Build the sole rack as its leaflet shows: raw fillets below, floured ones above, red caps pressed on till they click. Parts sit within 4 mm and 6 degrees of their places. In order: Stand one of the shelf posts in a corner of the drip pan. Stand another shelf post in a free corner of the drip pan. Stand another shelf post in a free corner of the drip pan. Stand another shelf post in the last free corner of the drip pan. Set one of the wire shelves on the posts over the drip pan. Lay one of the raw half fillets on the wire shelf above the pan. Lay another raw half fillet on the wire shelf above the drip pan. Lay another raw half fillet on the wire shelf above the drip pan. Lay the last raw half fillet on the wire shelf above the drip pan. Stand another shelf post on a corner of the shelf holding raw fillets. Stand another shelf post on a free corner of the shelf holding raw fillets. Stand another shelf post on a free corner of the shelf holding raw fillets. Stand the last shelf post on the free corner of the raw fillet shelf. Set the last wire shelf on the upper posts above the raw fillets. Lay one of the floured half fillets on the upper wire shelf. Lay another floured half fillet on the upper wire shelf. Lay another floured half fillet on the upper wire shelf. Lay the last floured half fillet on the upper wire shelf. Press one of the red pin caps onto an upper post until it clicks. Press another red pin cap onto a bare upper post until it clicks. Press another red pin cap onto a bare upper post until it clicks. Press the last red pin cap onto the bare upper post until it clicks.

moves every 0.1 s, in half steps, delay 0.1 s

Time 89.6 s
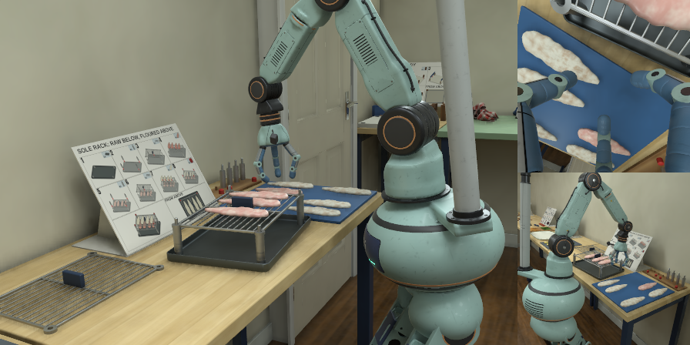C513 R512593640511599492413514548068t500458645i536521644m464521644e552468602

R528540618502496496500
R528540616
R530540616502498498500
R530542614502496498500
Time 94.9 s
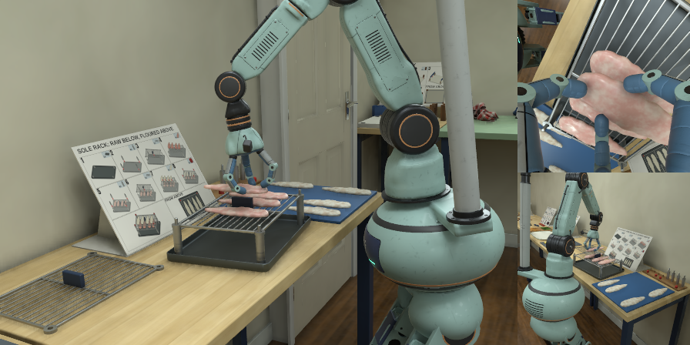C513 R493585571517598494409518536048t500471634i530514636m470514636e550466580

R475526417
R484520445
R492510472
R497504492498500502500
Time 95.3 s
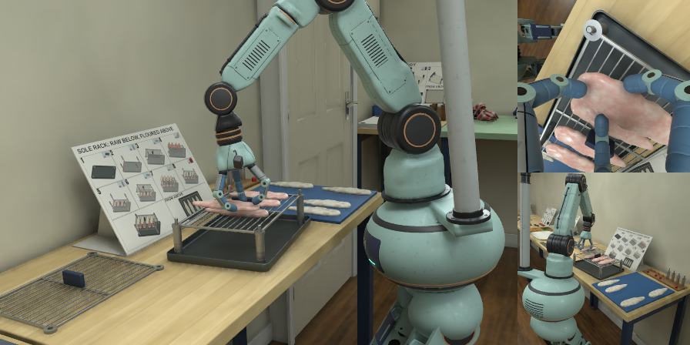C513 R488590555517598494408518535048t500471634i531514636m470514636e543471574

hold
hold
R498516500
R498532500500502500500
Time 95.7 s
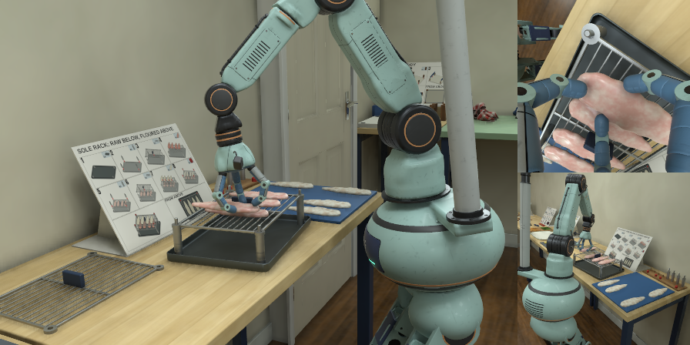C513 R488591555516598494408517535048t500471634i531514636m470514636e542471574

R498538500
R500532500t500501499
R500518498t500498502i494500499m506500499
R500502498t500494505i499503503m501503503
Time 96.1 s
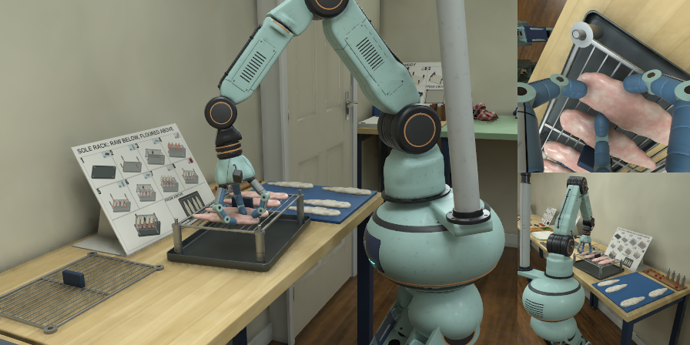C513 R488598555517598494408518536047t500472633i531514636m470514636e538474573

R500494498t500490507i503505504m497505505
R500490498t500491505i503504504m496504504
R498486498t500496502i503503502m496504503
R500484500t500498501m498501501
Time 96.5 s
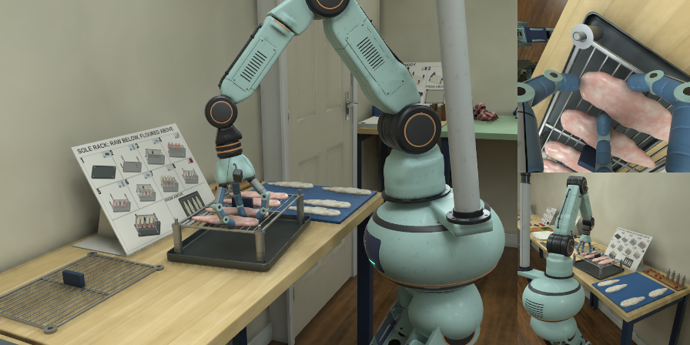C513 R488597555516598494408517536060t500462640i533519640m467519641e538473573

Rt500501500i501500500
R500498500
Rt500500499
Rt500499500
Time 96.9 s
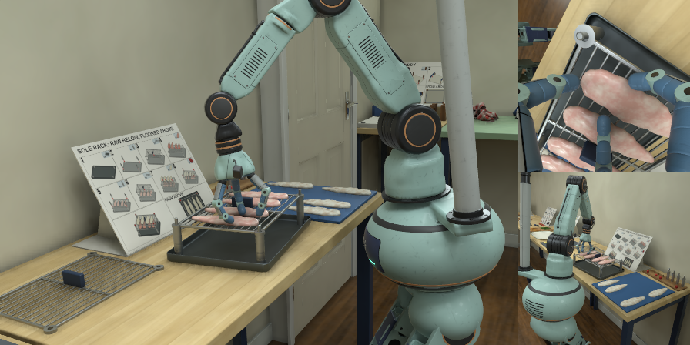C513 R488595555516598494408517536061t500463641i534519641m466520641e539473573

R500496500500500502500
R502482500503500510500
R504466500507500518500
R504460500509500521500
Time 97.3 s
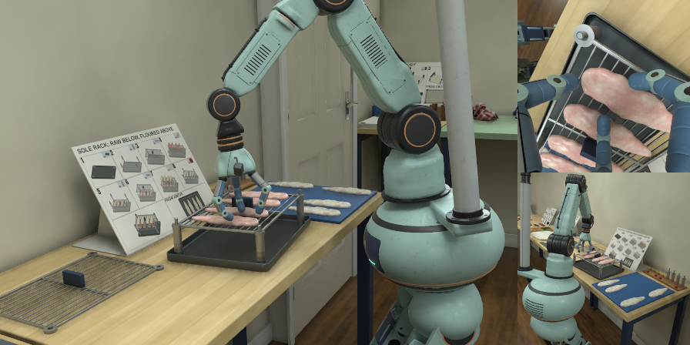C513 R487592555511599495407512536062t500461641i534519641m466520641e542471573

R502464500507500520500
R500480500505500512500
R500494500
hold
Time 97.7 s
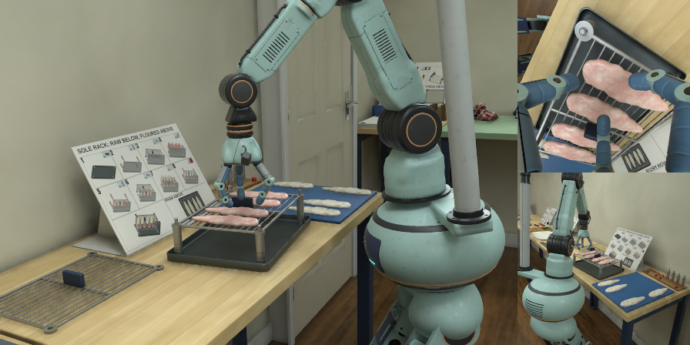C513 R488586555500600500407500536062t500461641i534519641m466520641e551466574

R500500500
Rt500499500
Rt500494504i505503503m495503503
Rt500480508i517510507m484510507
Rt500468507i525515507m471517506
Rt500467503i530518503m471517503
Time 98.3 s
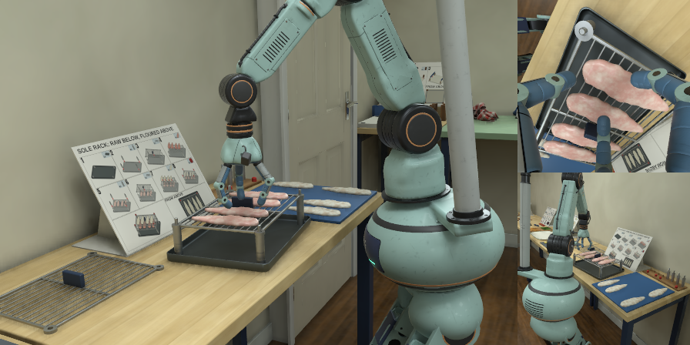C513 R488586555500600500407500536075t500454645i540522644m461523645e551466574

Rt500478499i522513499m478513499
Rt500488498
Rt500493498
hold
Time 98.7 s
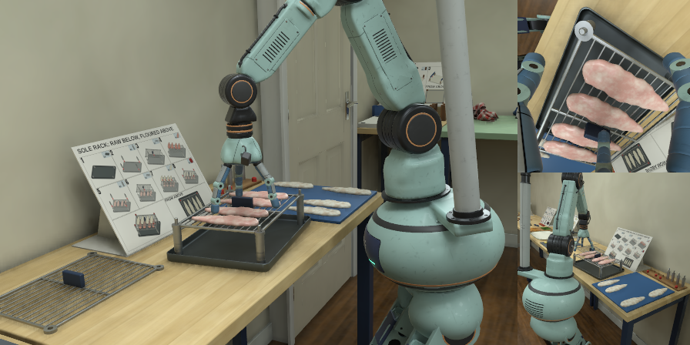C513 R488586555500600500407500536142t500421647i569540647m430541647e551466574

Rt500499500i501501500
R500498500t500501500
R500490500
R500480500
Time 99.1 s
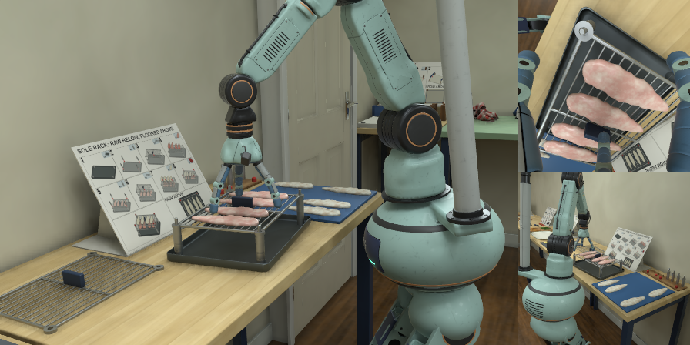C513 R488586555500600500407500536142t500417647i571541647m429541647e551466574

R500476500
R500480500
R500488500
hold
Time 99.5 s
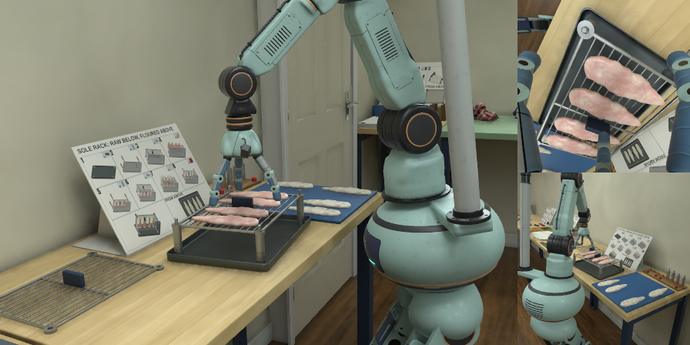C513 R488582555500600500407500536142t500418647i571541647m429541647e554465574

hold
hold
B500498500
B499492500
B497485501
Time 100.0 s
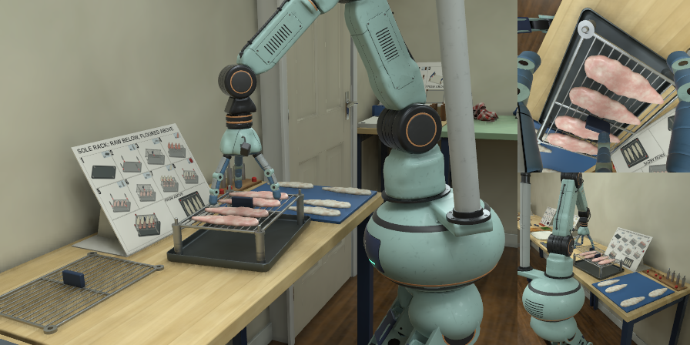C513 R487581555500600500407500536142t500418647i571541647m429541647e554465575

B496478501
B495472501
B494469501
B494468501
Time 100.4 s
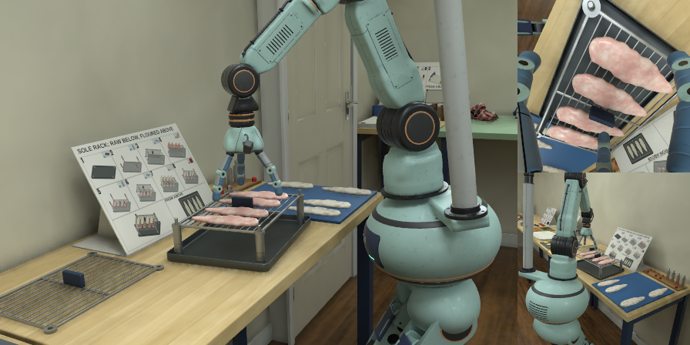C513 R489581563500600500407500536142t500418646i571541647m429541647e556465583

B495470501
B496475501
B497481501
B498488501
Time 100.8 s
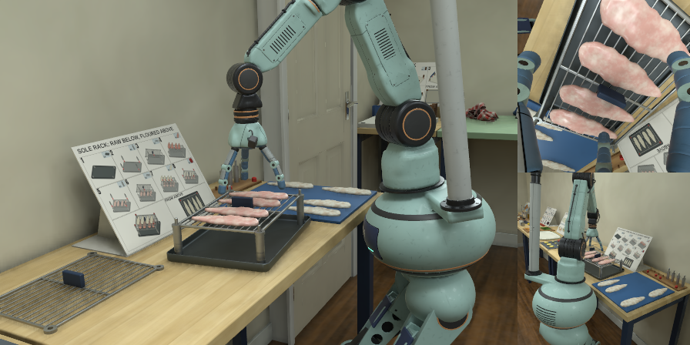C513 R491581577500600499407500536142t500418647i571541647m429541647e558465596

hold
hold
hold
hold
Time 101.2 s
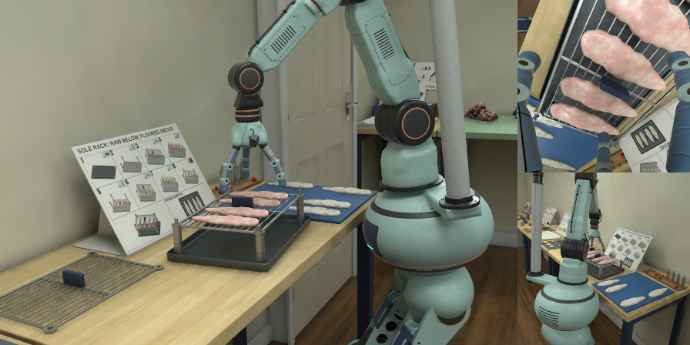C513 R492581579500600500406500535142t500418647i571541647m429541647e558465599

hold
hold
hold
R500498502t500501500i499499500m501499500
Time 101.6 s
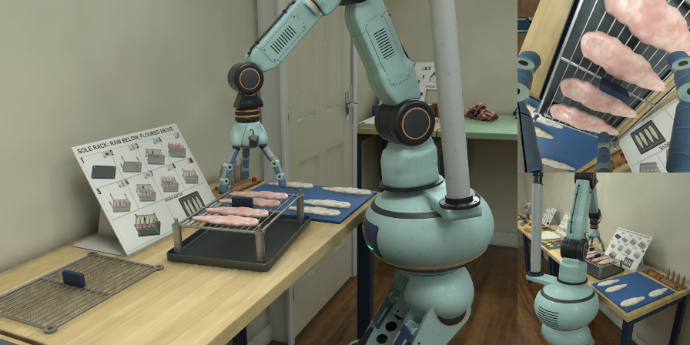C513 R492581579500600500406500535142t500418647i571541647m429541647e558465599

R497492518500498500500t500512500i490494500m510494500
R492486539t500512500i490494500
R486488571500496500500t500511499i491495499m509495499
R482494599500492500500t500507499i491495499m508495499
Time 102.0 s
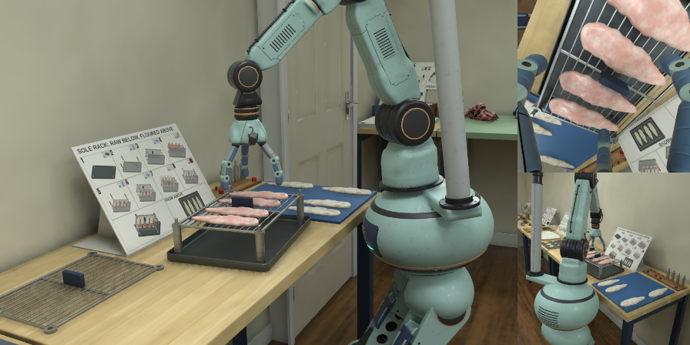C513 R491580583500600500406500535129t500428647i563536647m437537647e559464600

R477500616500492500500t500506500i490494500m509494500
R477506620500492500500t500505500i489494500m510494500
R477508620502492500500t500505500i489494500m510494500
R477510620502492500500t500507500i490494500m510494500
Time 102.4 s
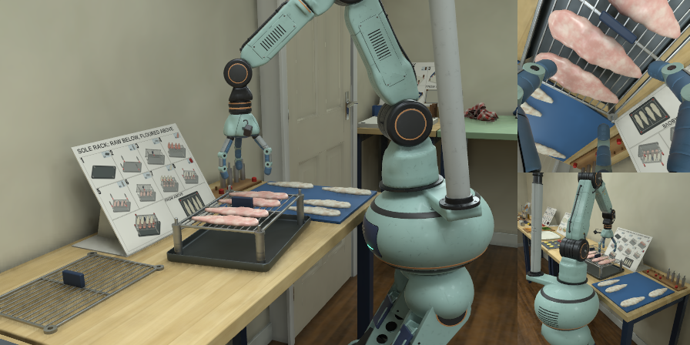C513 R486579607500600498404501529107t500436646i552530647m447530647e557465606

R477512620502490502500t500508500i490494500m510494500
R477514622502490502500t500509500i490494500m510494500
R475514622502492500500t500509500i490494500m510494500
R475514620502492500500t500509500i490494500m511494500
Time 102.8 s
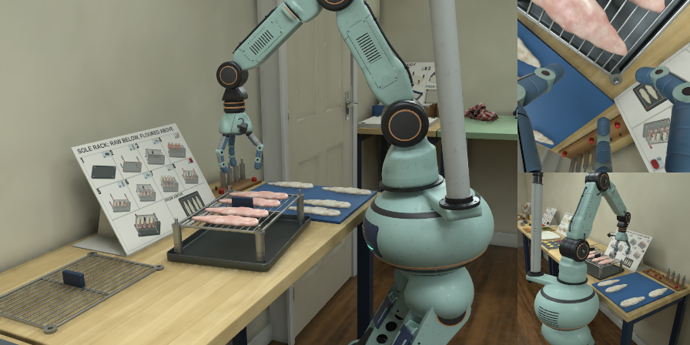C513 R481582633500600499403500522083t500445646i540523647m459524647e551468614

R475516620502492502500t500509500i490494500m511494500
R477516620502492502500t500512500i490494500m511494500
R475516622502492500500t500512500i490494500m510494500
R475518622502492500500t500512500i496497500m505497500
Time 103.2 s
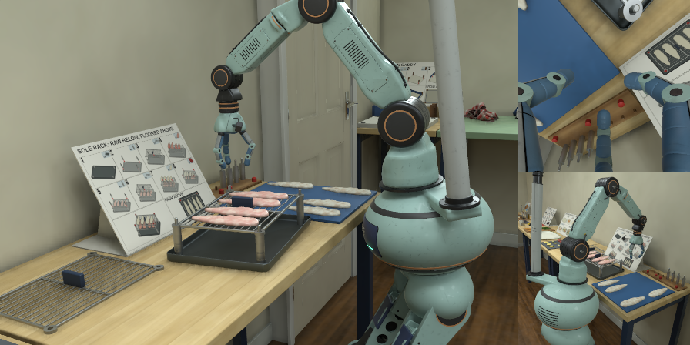C513 R476585659500600499401500517057t500456646i529516647m471517647e543475626

R475518622502490500500t500512500i496498500m504498500
R477518620502490502500t500506500
R477518620502492502500t500502499i493496498m507496498
R475518620502492502500t500504500i499499500m501499500
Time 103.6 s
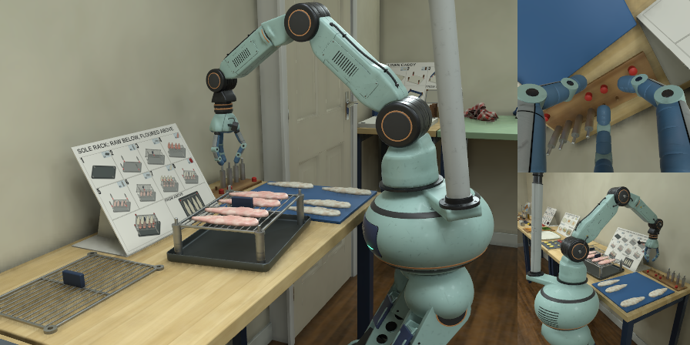C513 R471589685500600499400500510039t500471646i523513647m477513647e535487640

R475518616502492502500t500503500i497498499m503498499
R478516607502492500500t500506499i495497498m505497498
R485512583502494500500t500499500i500501500m500501500
R489510555t500501501i503502501m497502501
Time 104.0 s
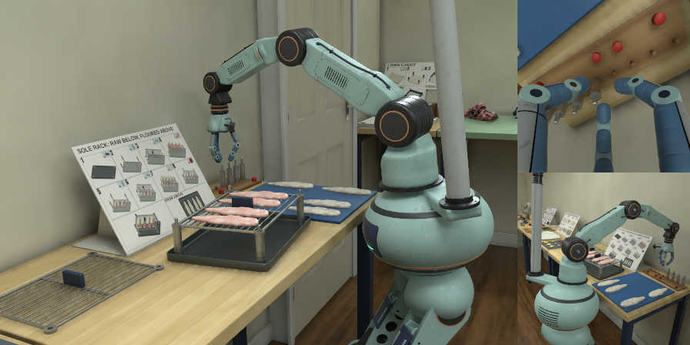C513 R466592710500600499400500504030t500474646i519511646m481511646e529504655

R493504524502498502500t500500501
hold
hold
hold
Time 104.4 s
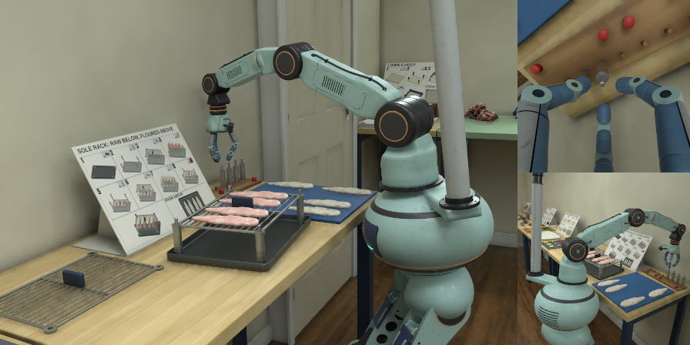C513 R465594717500600499400500502033t500475647i521512646m479512647e528511660

R500516502
R500534504
R500548502
R498552500t500501500
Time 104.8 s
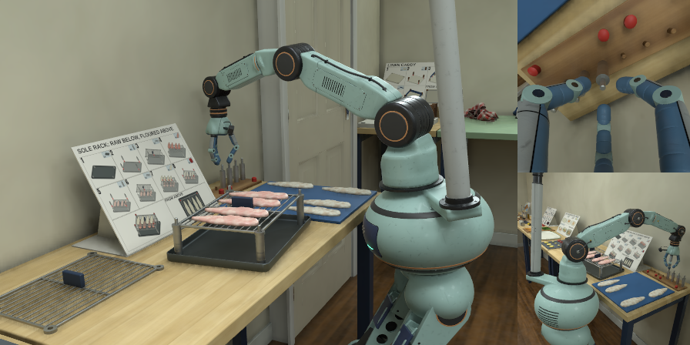C513 R465597718500600500400500502034t500475647i521513646m479513647e528513661

R500548500t500505498i495497498m506496498
R500536500t500503500i498498500m502498500
R500520500t500505498i493496497m507496497
R500506500t500498501i501501501m499501501
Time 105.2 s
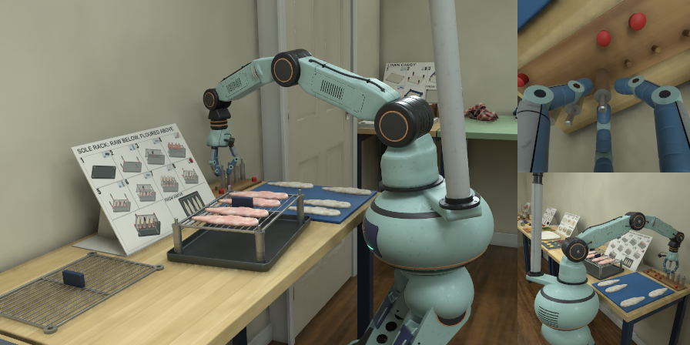C513 R465607718500600499400500502027t500478646i519511646m481511646e526517662

Rt500505498i493496497m507496497
Rt500502502i499500502m501499502
Rt500503501i499499501m501500501
Rt500503499i496498499m504498499
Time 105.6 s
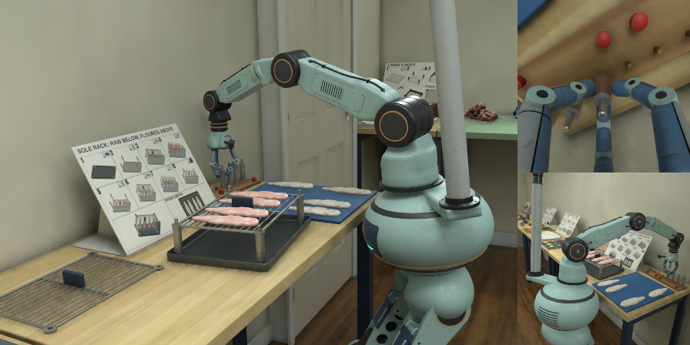C513 R465608718500600500400500502019t500481645i515509645m485508645e526517662

Rt500512494i485491492m515491492
Rt500516492i480489488m520488488
Ri483490490
Rm517490490
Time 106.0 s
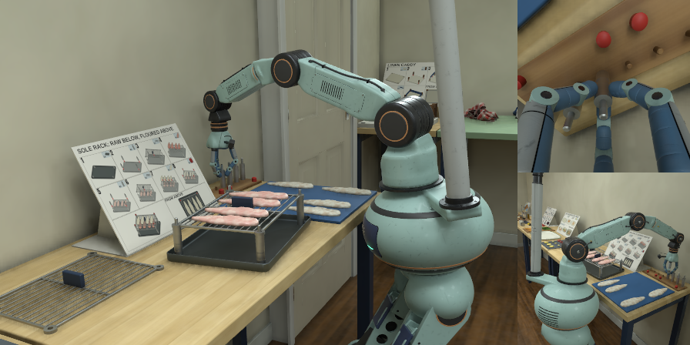C513 R465608718500600500400500502014t500484645i513507645m487507645e526517662

hold
hold
R500472500
R500446494
R499440456
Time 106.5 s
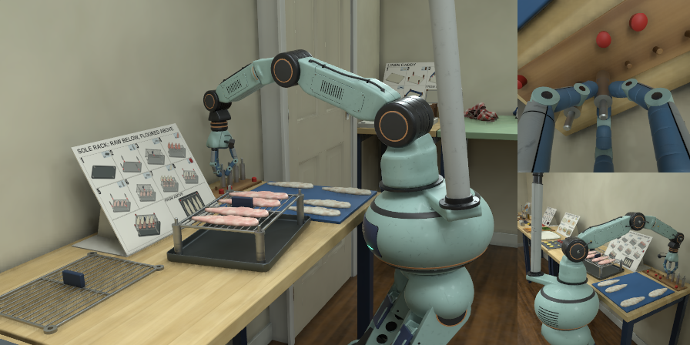C513 R465606718500600500400500502014t500484645i513507645m488507645e527516661

R501448414
R500454390
R499462384
R499470382
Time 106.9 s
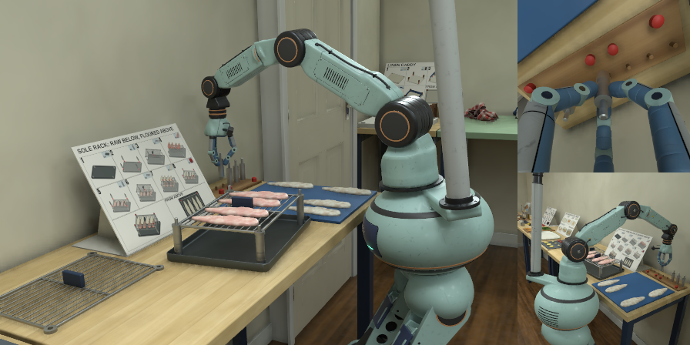C513 R465594702499600500400499502014t500484645i513507645m488507645e529500651

R499472382
R499472382
R499474382
R495478382
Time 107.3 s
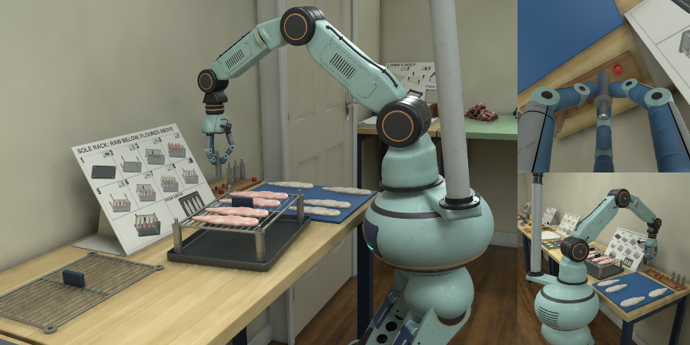C513 R465587676499600500400499502014t500484645i513507645m488507645e533486636

R491480380
R489482380
R487484381
R483486381
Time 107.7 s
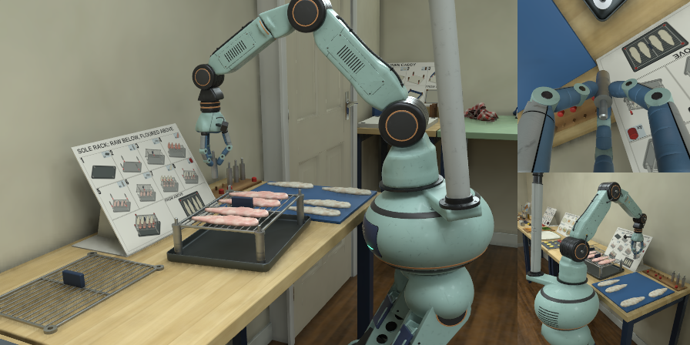C513 R463583650499600500400499502014t500484645i513507645m488507645e536479623

R481488381
R481490383
R481490383
R479490383
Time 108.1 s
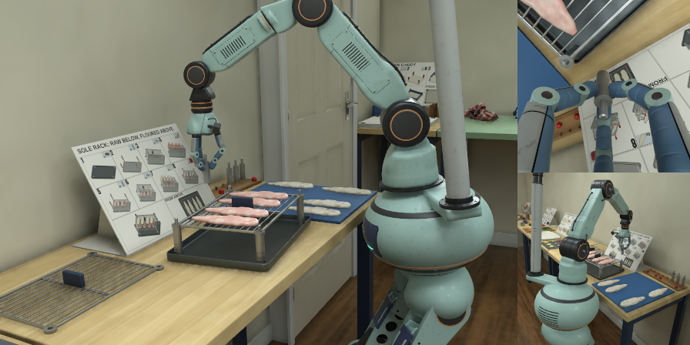C513 R459580624500600500400500502014t500484645i513507645m488507645e537477613

R477492381
R477494383
R475494381
R475496381
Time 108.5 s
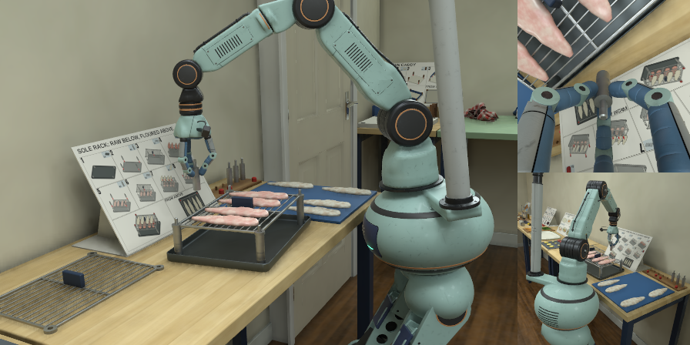C513 R455578598500600500400500502014t500484645i513507645m488507645e535479603

R475496383
R475498387
R476498395
R481498421
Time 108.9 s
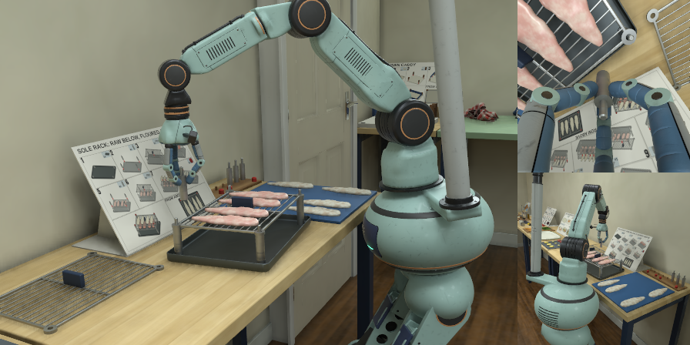C513 R450578572500600500400500502014t500484645i513507645m488507645e530484593

R487498449
R495498476
hold
R500500500
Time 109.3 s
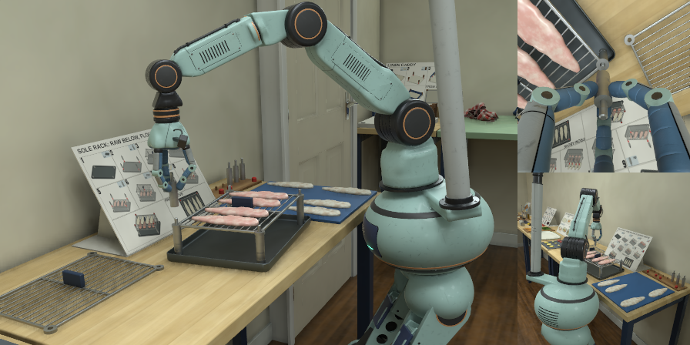C513 R447577559500600500400500502014t500484645i513507645m488507645e526489587

hold
R500504500
R500520500502500500500
R502534498504500502500i484489490m516489489
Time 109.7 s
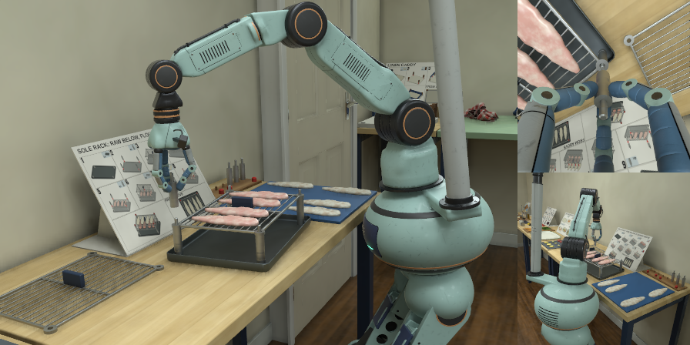C513 R447578559500600499400500502014t500484645i513507645m488507645e526489587

R502532496
R500520498
R500516500
R500518502
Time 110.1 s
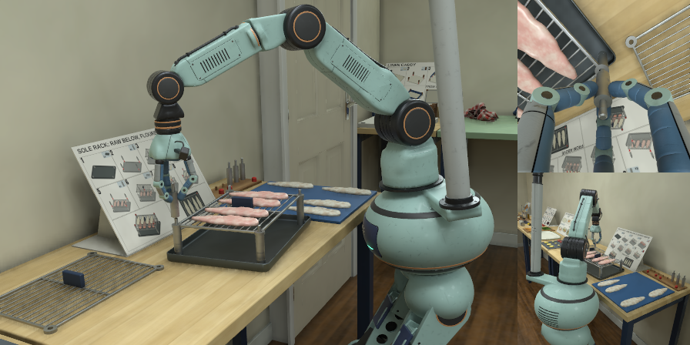C513 R447584559499600501400499502014t500484645i513507645m488507645e525490586

R500520500
R500520500
R500514500
hold
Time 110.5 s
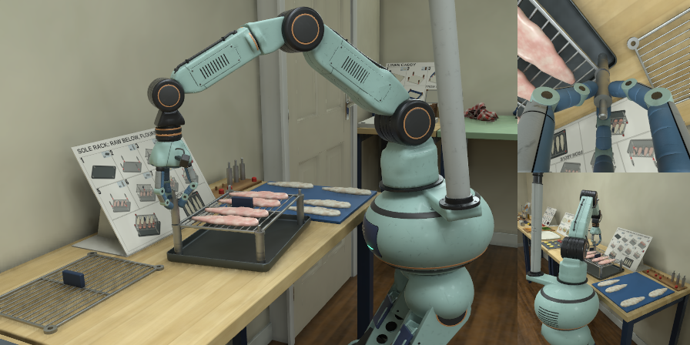C513 R447588559499600501400499502014t500484645i513507645m488507645e524492585

hold
Rt500507497i492495496m508494496
Rt500499500i499500500m501500500
Rt500498500i502501500m498501500
Rt500496500i503502500m497502500
Rt500494500i506503500m494504500
Rt500493501i506504501m493504501
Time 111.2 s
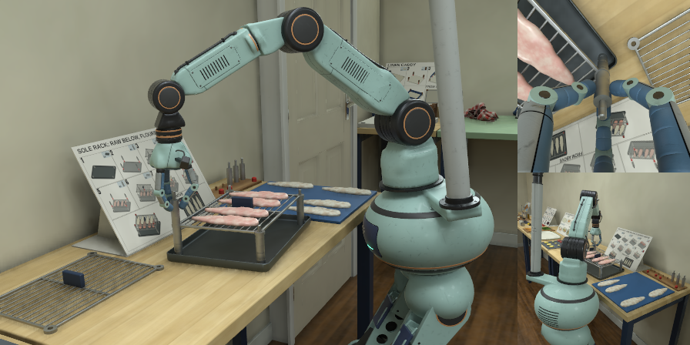C513 R447589559499600501400499502019t500481646i515508645m486508645e524492585

Rt500496501
Ri503502501
hold
hold
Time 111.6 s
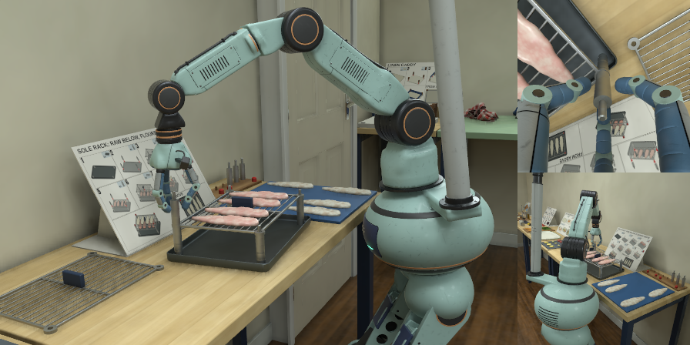C513 R447589559499600501400499502032t500475647i521512646m479512646e524492585

R500492500
R500478500
R500458500
R500436500
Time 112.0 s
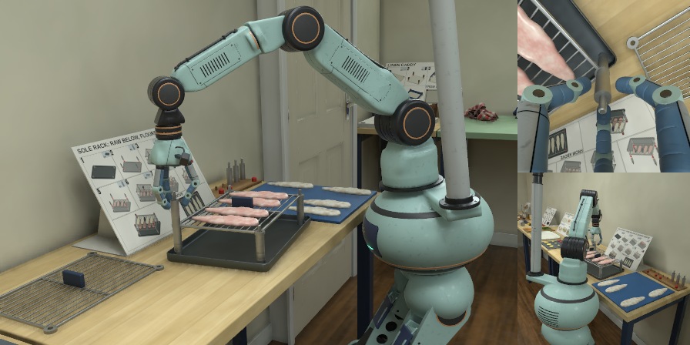C513 R447585559499600501400499502033t500475647i521512646m479512646e525491586

R506434526
R512444571
R516462609
R517480623
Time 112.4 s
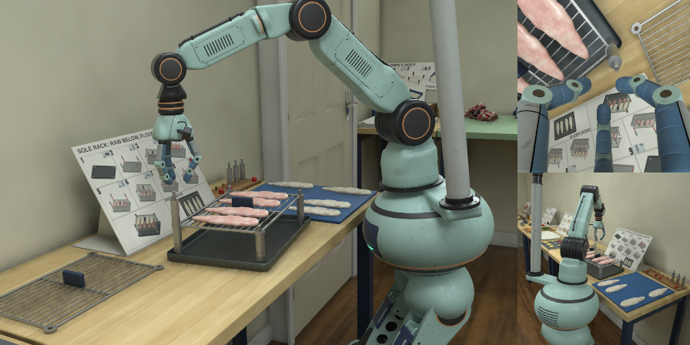C513 R448572569498600501400498502033t500475647i521512646m479512646e529485590

R517494625
R517504623
R519510625
R519514625
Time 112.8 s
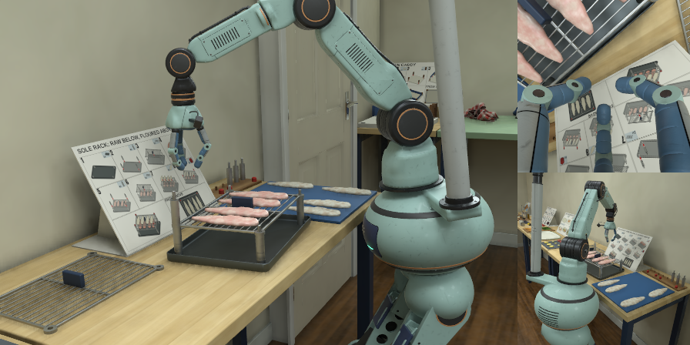C513 R452572596499600500400499502033t500475647i521512646m479512646e535479601

R519516625500500498500
R517518623
R517520623
R517520625
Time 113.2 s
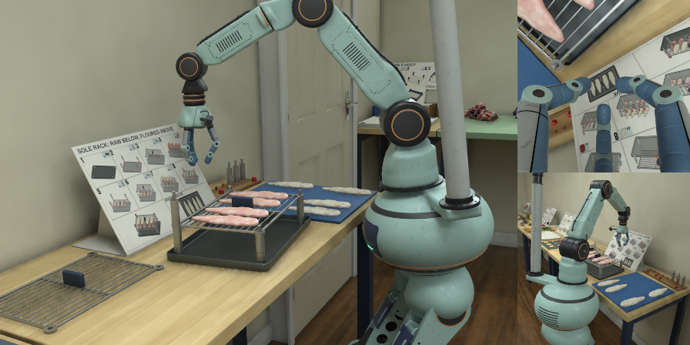C513 R456575624499600500400499502033t500475647i521512646m479512646e536477611

R517520625
R517520623
R517522623
R517522623
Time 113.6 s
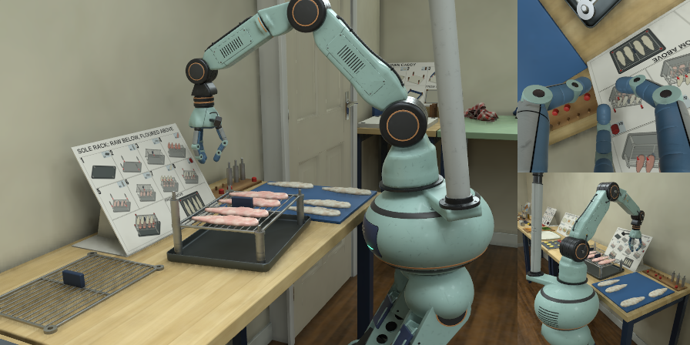C513 R460580651500600500400500502033t500475647i521512646m479512646e535480622

R517522623
R517522625500502500500
R515522623
R517524623
